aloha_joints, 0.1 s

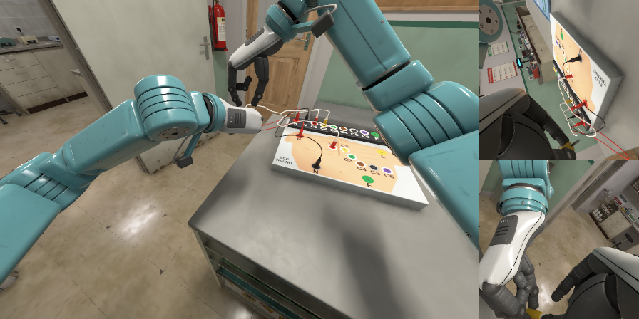R joints 107 9 -49 61 92 -97 -33, 574 -16 233, 4 -2 -100, 4 100 -1, 10, tips 15 29 124, 16 65 125, 6 44 74. L joints 87 25 -59 120 42 -69 -27, 565 -10 177, 86 -3 -50, 4 100 0, 0, tips 15 -36 124, 16 -58 126, 7 -45 62. Torso joints 192. Base. Head 0 43. Camera 202 0 390, 73 0 -68, 0 -100 0
[1.513, 0.440, -1.032, 2.093, 0.733, -1.196, -0.469, 0.00, 0.015, -0.036, 0.124, 0.016, -0.058, 0.126, 0.007, -0.045, 0.062, 1.870, 0.152, -0.848, 1.069, 1.598, -1.697, -0.573, 0.11, 0.015, 0.029, 0.124, 0.016, 0.065, 0.125, 0.006, 0.044, 0.074, 0.192, 0.000, 0.000, 0.000, 0.001, 0.751]

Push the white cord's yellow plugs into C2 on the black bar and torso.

[1.518, 0.470, -1.043, 2.159, 0.710, -1.231, -0.410, 0.00, 0.016, -0.046, 0.121, 0.018, -0.048, 0.122, 0.007, -0.045, 0.062, 1.872, 0.116, -0.846, 1.047, 1.612, -1.699, -0.581, 0.11, 0.015, 0.029, 0.124, 0.015, 0.064, 0.125, 0.006, 0.043, 0.074, 0.193, 0.000, 0.000, 0.000, 0.003, 0.749]
